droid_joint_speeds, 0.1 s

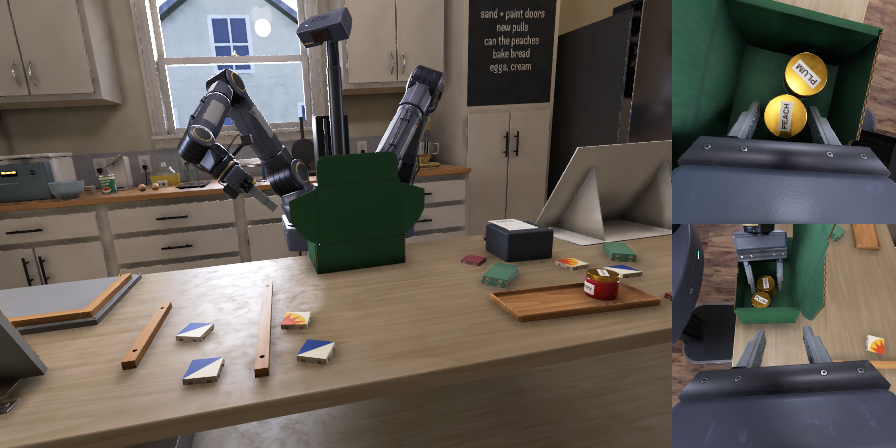R joints 36 18 11 96 23 74 -128, 426 -281 997, 10 71 -70, 99 0 14, 50. L joints -22 45 9 110 -6 18 -50, 399 -88 853, 7 -46 -88, -99 -13 0, 64. Torso joints 480. Base. Camera 1319 -301 1142, -96 19 -22, 21 98 -6

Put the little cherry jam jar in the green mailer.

[0.00, -0.01, 0.00, 0.00, 0.00, 0.01, 0.01, 0.54, -0.12, -0.38, 0.02, -0.07, 0.13, 0.43, 0.04, 0.42, -0.004, 0.000, 0.000, 0.00]
